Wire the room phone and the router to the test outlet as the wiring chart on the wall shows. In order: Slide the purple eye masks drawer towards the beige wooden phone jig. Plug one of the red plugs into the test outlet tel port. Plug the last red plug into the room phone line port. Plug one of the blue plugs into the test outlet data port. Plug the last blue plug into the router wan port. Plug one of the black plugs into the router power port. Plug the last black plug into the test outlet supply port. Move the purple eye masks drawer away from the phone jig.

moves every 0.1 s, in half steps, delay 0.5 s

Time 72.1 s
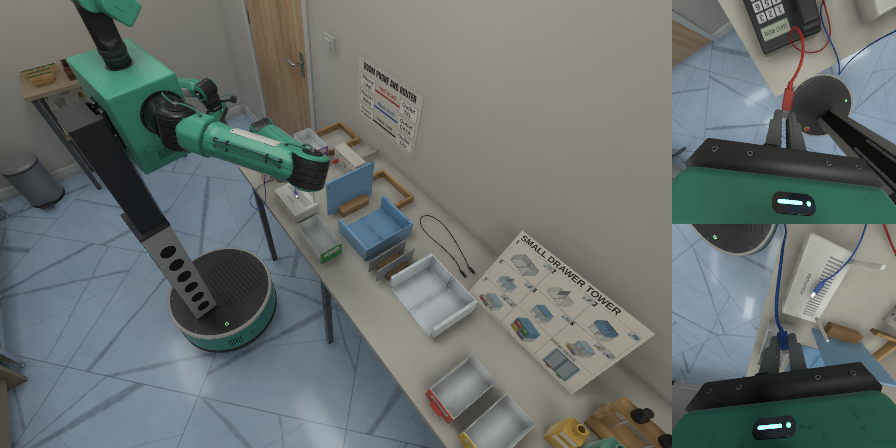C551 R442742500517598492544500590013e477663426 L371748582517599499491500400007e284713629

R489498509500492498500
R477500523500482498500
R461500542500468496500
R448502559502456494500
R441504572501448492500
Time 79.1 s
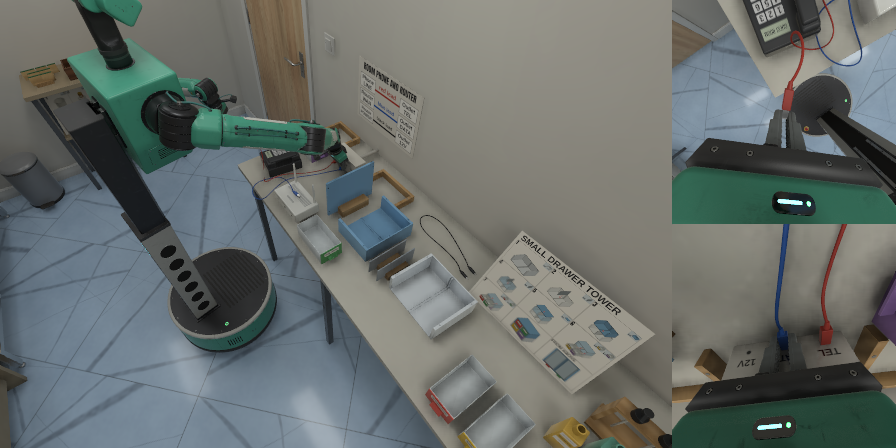C551 R501795576525596516443501582015e473687492 L372748582517599499491500400007e284713629

R477460490508514505500 L512500497500512494500
R457444487517530511500e523468455 L520498493501520490500
R443438484523542521506e524470443 L529500492501530486500
R437438484528552532500 L539502490503538480500
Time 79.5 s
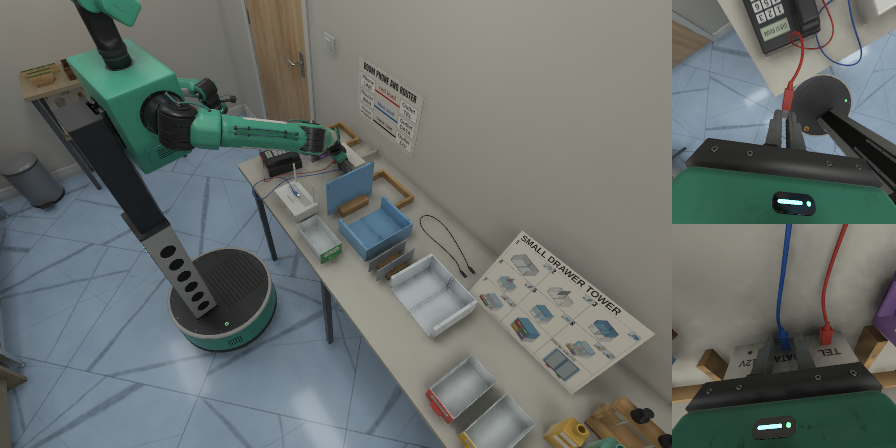C551 R501795575525596516443501582028e473687491 L371748582517598499491500400007e284713629

R433444486527556540500 L545502491506542476500
R433448486521556547500 L545502491506544476500
R435452488515556553500 L545504491508546474500
R435454488509556555500 L547504491510546473500
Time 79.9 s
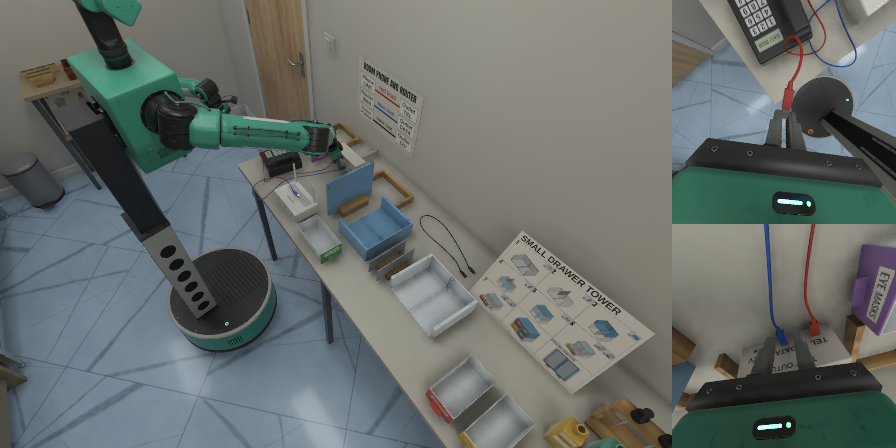C551 R494785573521595521457490590028e476682485 L375749581522597496479501402007e285713630

R431454488500556556500 L547502491512544473500
R431452488494556556500 L545502491512542473500
R429454487489556553500 L545500491514542471500
R429456487485556551500e501496484 L545502491516540471500
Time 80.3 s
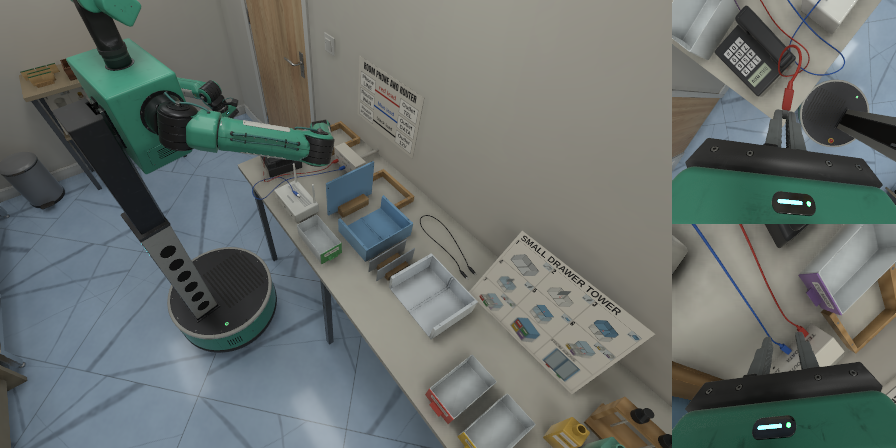C551 R480773570503594533505467594034e480679470 L385750579536593490449511414007e286712631

R427456487481558549500e503492488 L547502491518538471500
R427454487479558549500e501496486 L547502491520538469500
R425456487477556549500e501496490 L547502491520536469500
R423458489473554546500e500496494 L545502491520534471500
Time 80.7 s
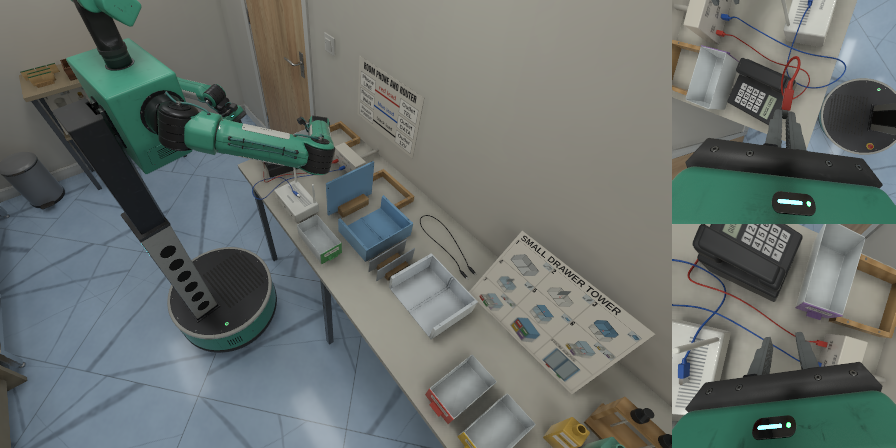C551 R466763568479591537555480581034e480680461 L396751578550585484428530437007e287711632

R421462489471552544500 L541502491520530473500
R418464491471550542500 L537502492518524475500
R420474495474544536500 L530502494515518479500
R428488499478534529500 L524500494513514485500
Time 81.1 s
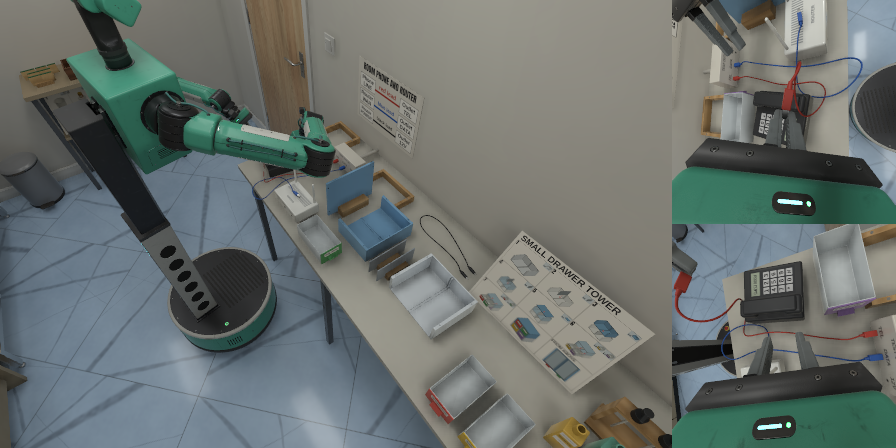C551 R450754566462585537586517549034e480678457 L407752576563575478423555466007e290710632

R444500504485522521500 L518500495509510489500
R464508506493510512500 L510500497505506492500
R480508505498502504500 L504500498502504496500
L500498498502502498500
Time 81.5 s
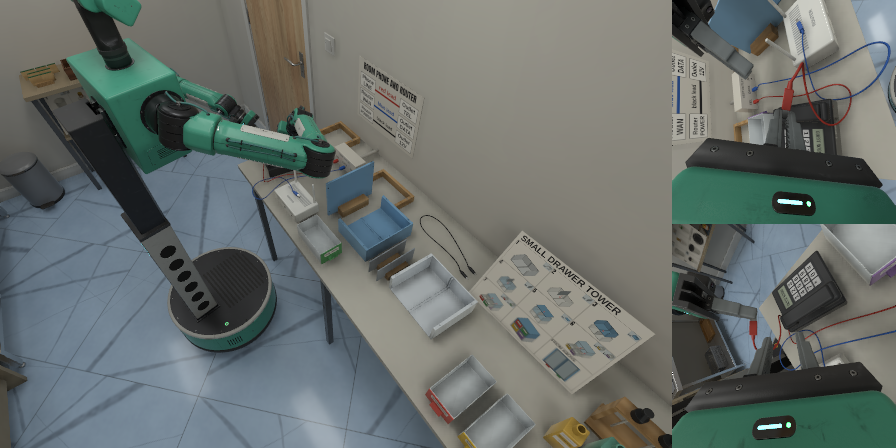C551 R433746564450578537585552507034e481678455 L416753574572565474431572490007e294710633

R498500498
hold
hold
R498498500
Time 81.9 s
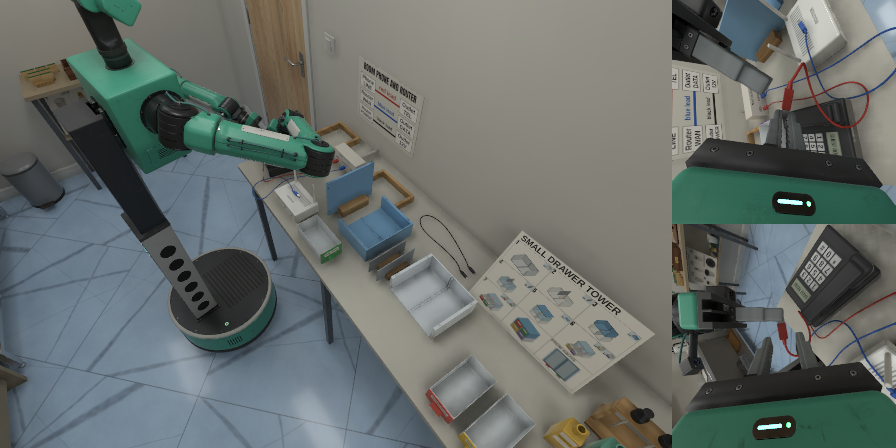C551 R422747565445574538577563490034e480680458 L420753573575561472437578499007e297711632

hold
hold
hold
R490510505
R481522513502500500500
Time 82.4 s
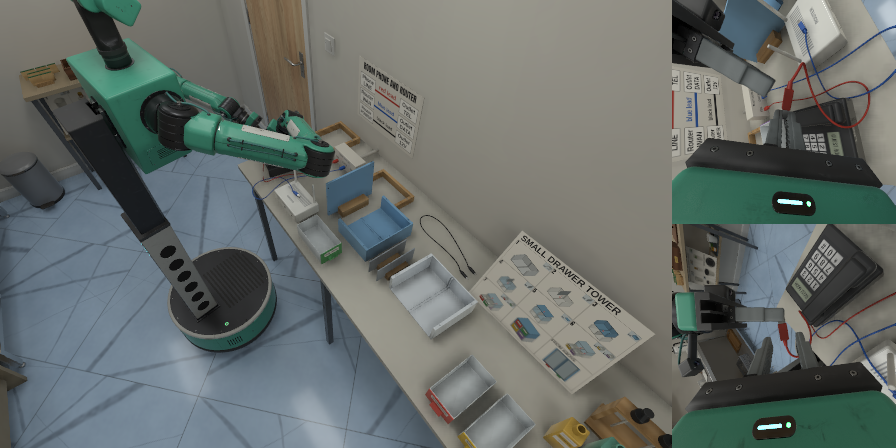C551 R422747565445574537577563490034e480680459 L420753573575560472437578500007e297711632

R479522513
R483518509502500500500 L500498500
R490508505
hold
R498498498
R498498498500500500466
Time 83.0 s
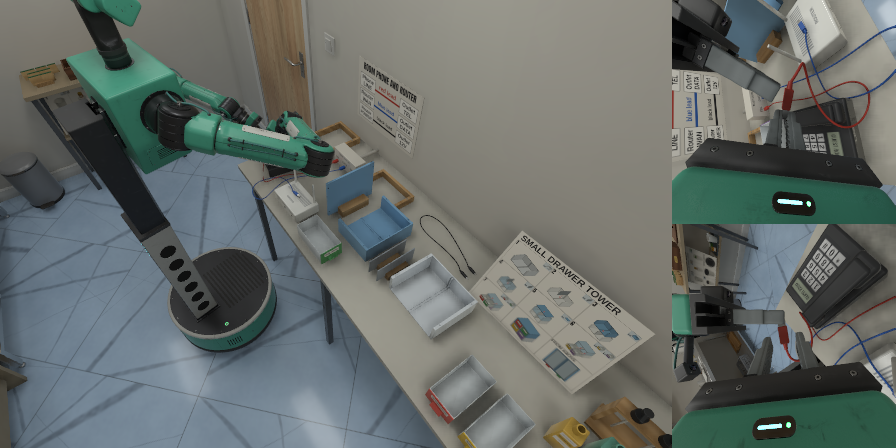C551 R420749567445574538577563490034e479682461 L420753573575560472437578500007e297711632

hold
hold
hold
hold
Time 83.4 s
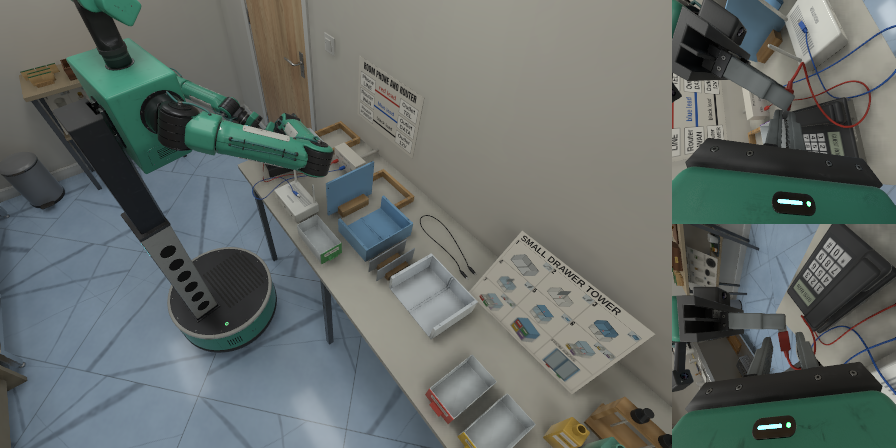C551 R418752568444574538577563491034e479684463 L420753573575560472437578500007e297711632

hold
L498500498500500500521
hold
L498498498
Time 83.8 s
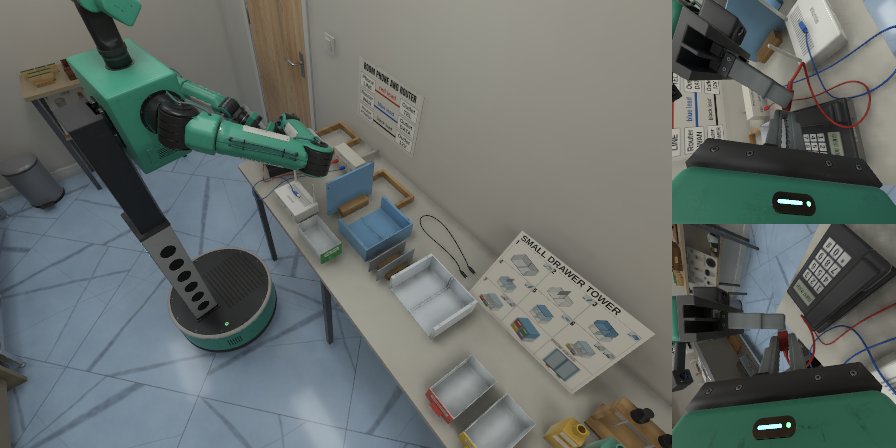C551 R418752568444574538577563491013e479684463 L420753573575560472437578500007e297711632

R498500498
L496496506500500500486
L491492517498498502500
R494500496498502498500 L492490532487488511500
R489504491494506496500 L503494544473472522500
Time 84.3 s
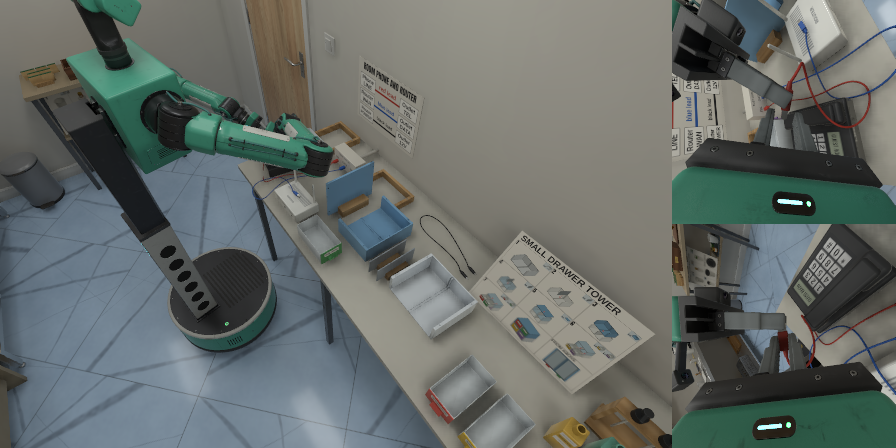C551 R418752568444574538577563491013e479684463 L420753573575560472437578500028e297711632

R479512491489516491500 L515504545462456532500e524500502
R468522494483526485500 L528512536458446537500
R460532499479536481500 L536516526455440539500
R456538505479542477500 L539520521455436539500
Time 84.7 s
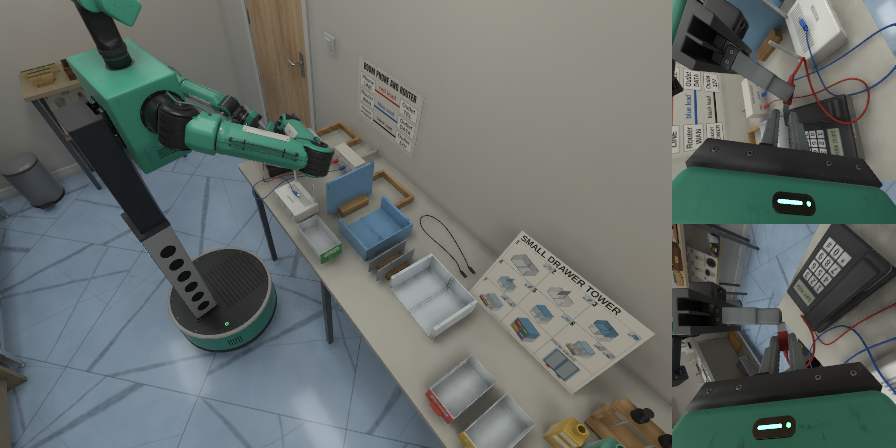C551 R418752568445574538577563490013e479684463 L419752576574561472436577497014e296709633

R455542507482544473500 L539522517460434537500
R459542509488544469500 L539524515464432538500
R463540510490542467500 L541524515466430536500
R467540510490540467500 L543526513470428532500
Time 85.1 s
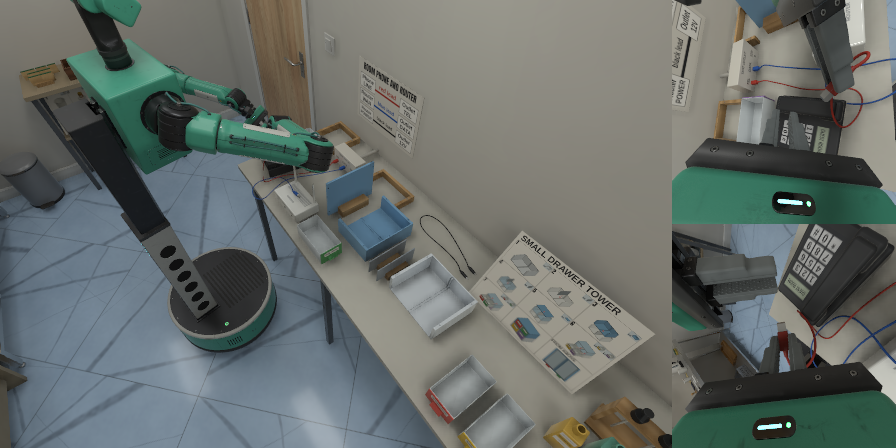C551 R413756567457582538579554473013e479683466 L424754585566572477428552454014e300710633

R469542510490538467500e438554586 L543528511474426530500
R469546510488538467500e430550588 L543530511476424531500
R469552510486536471500e423552579 L543534511478424527500
R471562512486536475500e422554567 L543540511482426525500
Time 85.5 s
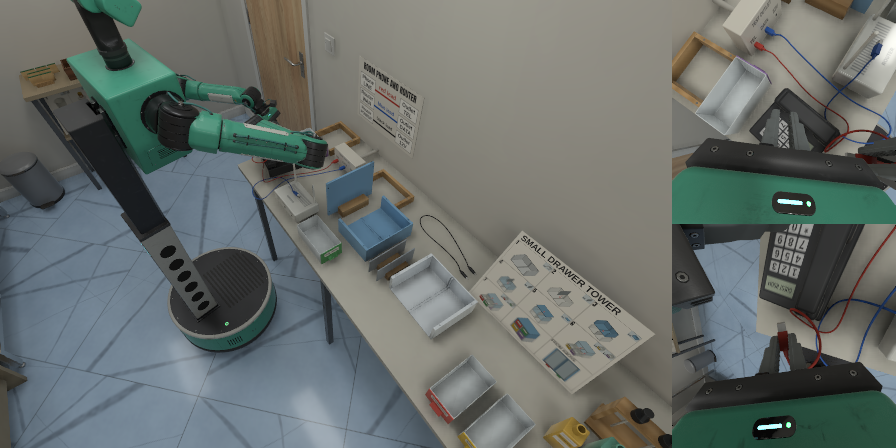C551 R404765569487592537574534442013e474692480 L433759589552584484454512412014e313717626

R479566511489530481500e431546546 L538546508489436521500
R491562509495518490500e452534523 L530548506493450516500
R500548506498510496500 L518542503497468508500
R502530504 L508532499500486504500
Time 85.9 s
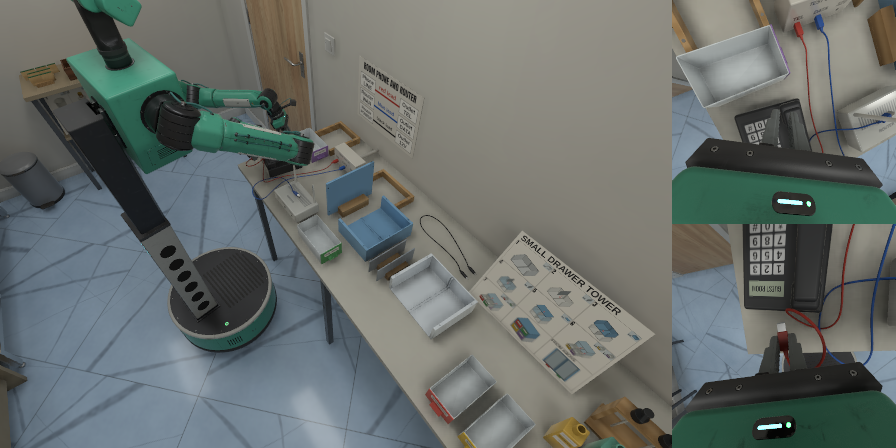C551 R397775572518594528560512421013e461704498 L443766592538592491509487401014e329722616

R502514502 L502518498
R500506500 L498506500502498498500
L498500500
L498498498500500500500
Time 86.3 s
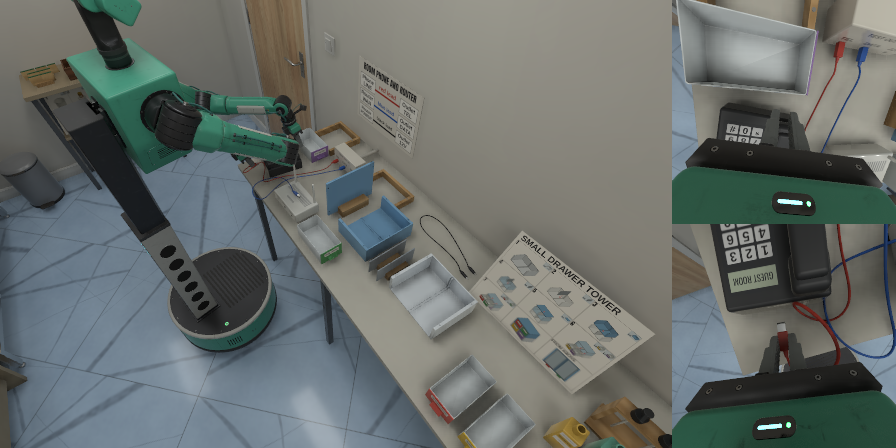C551 R394789574533593516544500410013e446714509 L451777594526596497552483416014e343724604

L500498498
hold
hold
hold
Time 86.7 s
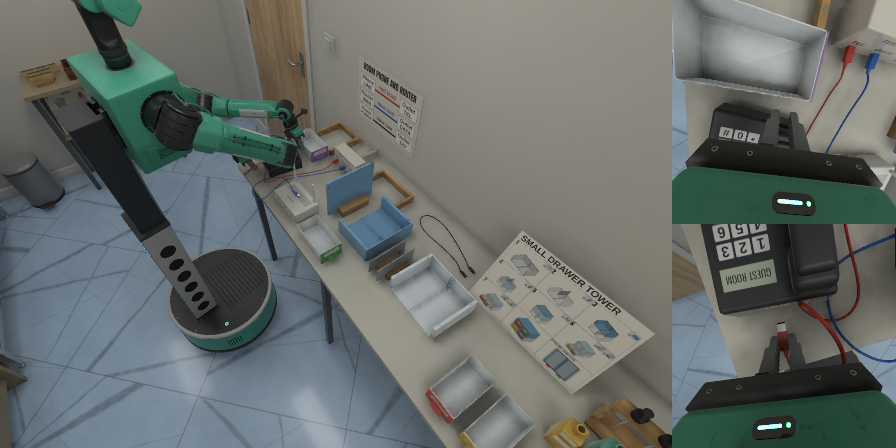C551 R394793575534593516543500410013e444716509 L451780594526597498556484419014e344725602

L498508500
R500500498 L498520498
R508506503502500500500 L500534498
R516512505 L500540498
R520510507 L498536496
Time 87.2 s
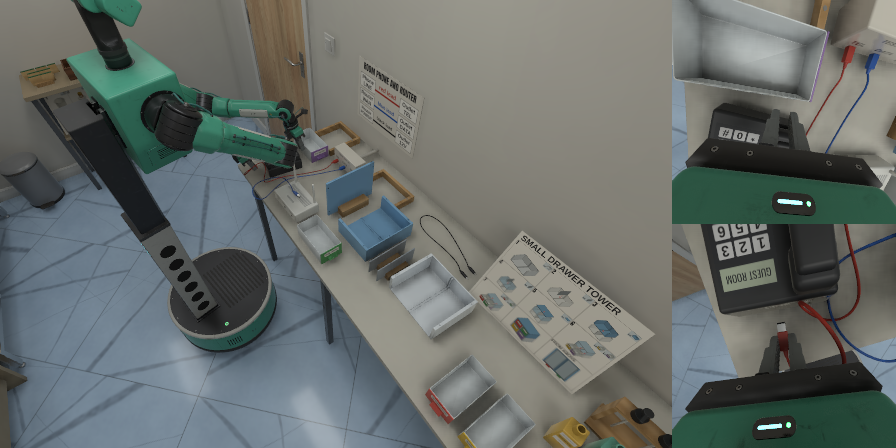C551 R394793575534593516543500410013e444716509 L452780593525597498556484419014e345725602

R521502509 L496524494
R519498509 L492512493
R517498509 L490504495
R519498509 L492500495
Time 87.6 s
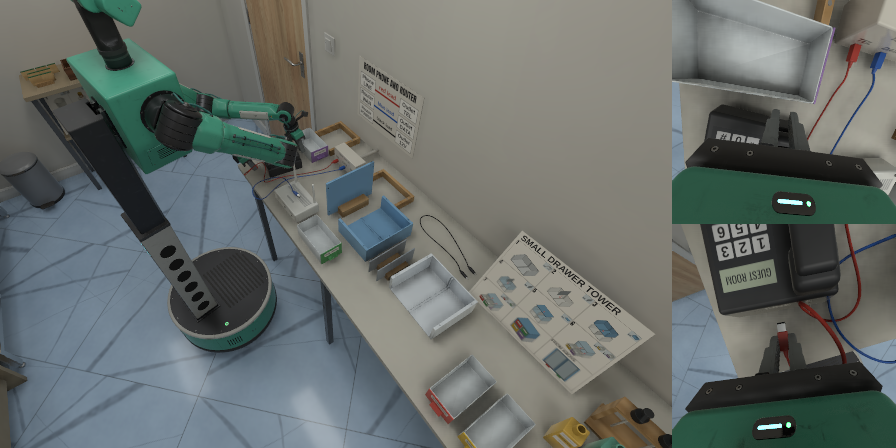C551 R395793575534593517543500410013e445716508 L452785594525597498556484419014e345725601

R523500510
R525500510502500498500 L496500498
R529500512
R527500512
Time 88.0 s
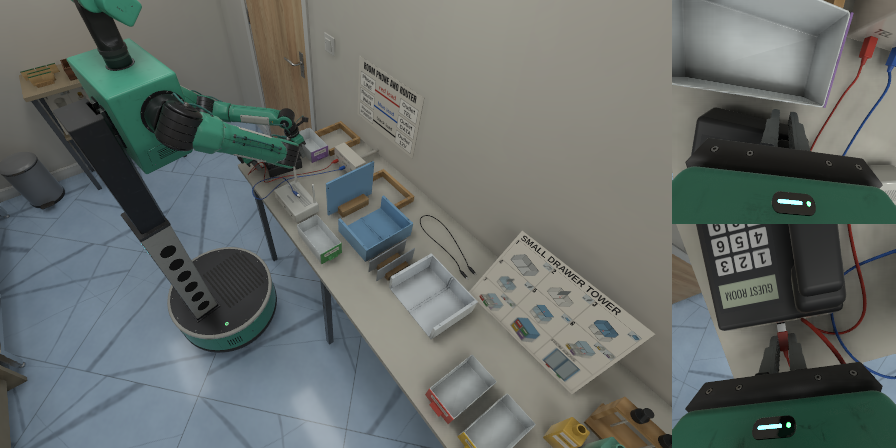C551 R399795577533593517543501410013e446716508 L451791593525597498556484419014e345727599

R527502510 L490500495
R527502510
hold
hold
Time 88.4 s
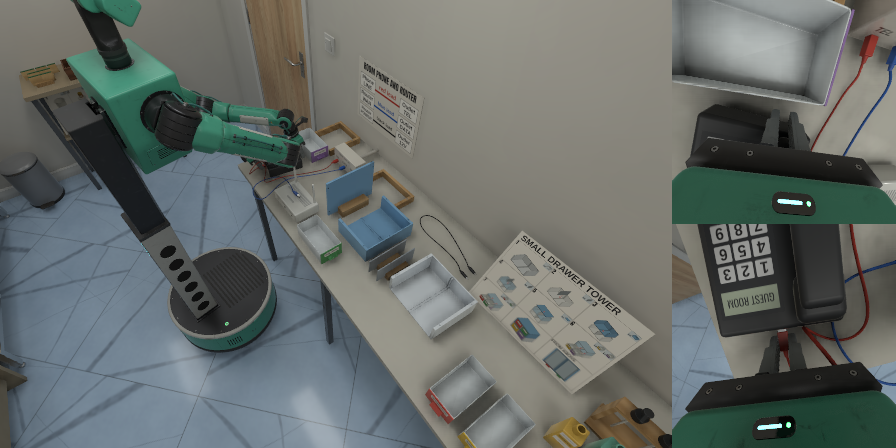C551 R402794579532593517544501410013e447714507 L451791593526597498556484419014e344727599

hold
hold
R514500503 L488500495
R504500498500500496500 L492496497
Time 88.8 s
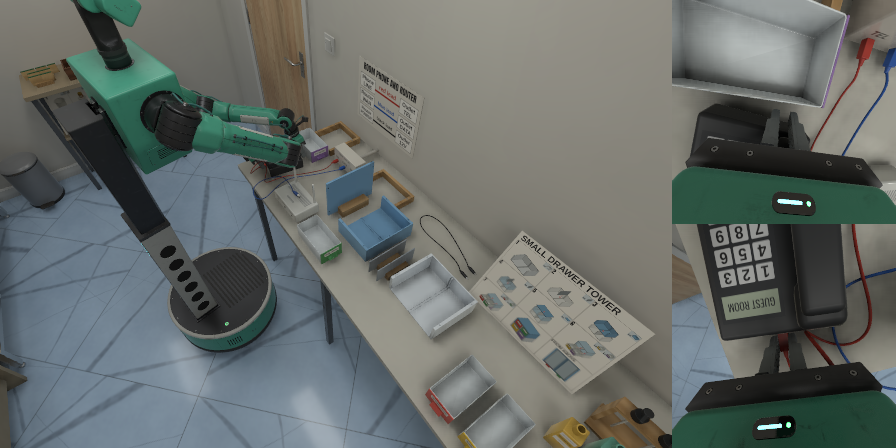C551 R404794580531594517544502410013e448714507 L452791593527596498555483418013e345726599

R496498496500500498500 L496500500
R490498493500500500500e500496504 L500504500
R490498495 L502500500
R490498495 L500498500
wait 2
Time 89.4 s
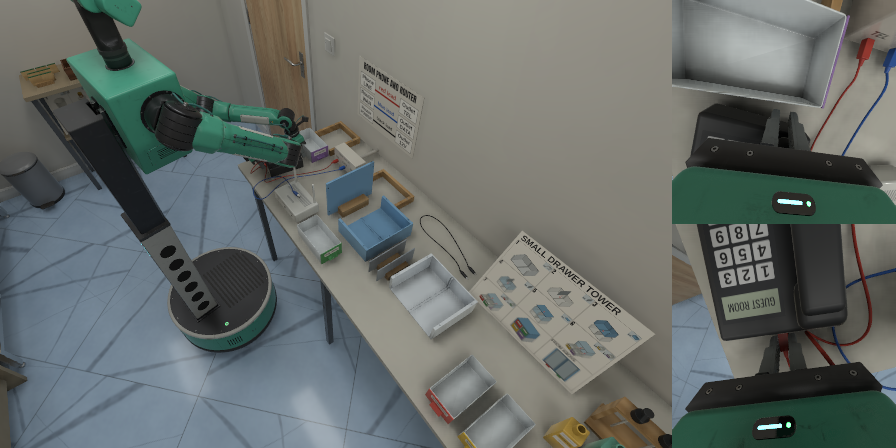C551 R404794580532593517544501410013e448714507 L452791593526597498555484418013e345726599

hold
R498498498500500502515
hold
R498498500
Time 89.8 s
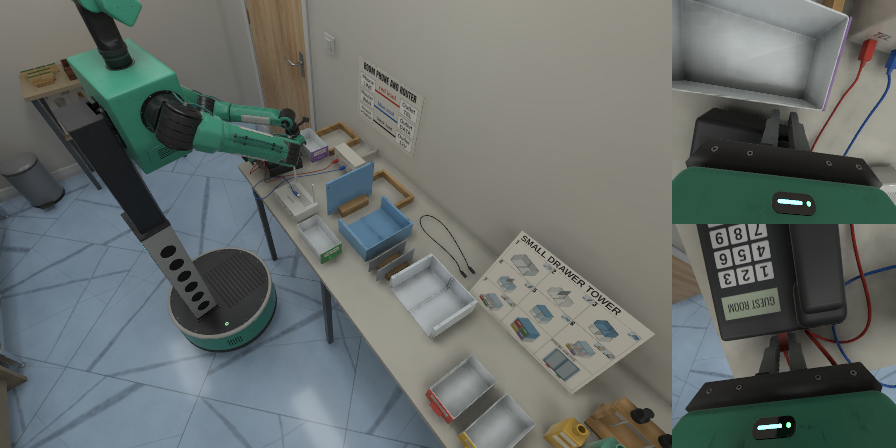C551 R403794579532593517544501410013e448714507 L452791593525597498556484419014e346726599

hold
R498492498 L498492500
R494478496 L498482500
R492452493 L498462500502502500500
